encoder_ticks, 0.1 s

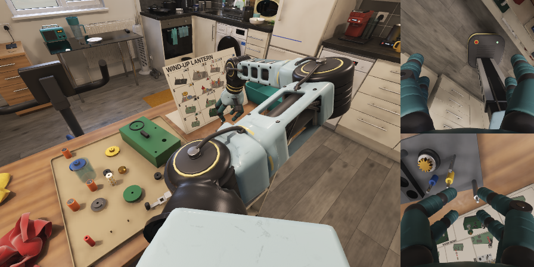R joints 74 143 -96 87 -77 65 108, 24 -726 110, 7 -16 -98, 97 25 3, 26, tips 18 -21 131, 19 21 131, -19 21 131, -19 -21 131. L joints 125 68 -94 129 -61 103 -26, 327 227 282, 0 0 -100, 0 -100 0, 112, tips 19 66 131, 19 -66 131, -19 -66 131, -19 66 131. Torso joints 736. Base. Head -83 41. Camera 60 -85 565, 9 -75 -66, -99 -12 0
2884,3673,957,3039,1170,2789,3273,26,18,-21,131,19,21,131,-19,21,131,-19,-21,131,3476,2820,975,3514,1351,3225,1752,112,19,66,131,19,-66,131,-19,-66,131,-19,66,131,736,0,0,2048,1103,2516

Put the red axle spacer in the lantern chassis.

2883,3675,1014,3165,1165,2815,3141,26,18,-21,131,19,21,131,-19,21,131,-19,-21,131,3476,2821,975,3514,1351,3225,1752,112,19,66,131,19,-66,131,-19,-66,131,-19,66,131,736,0,0,2048,1103,2516
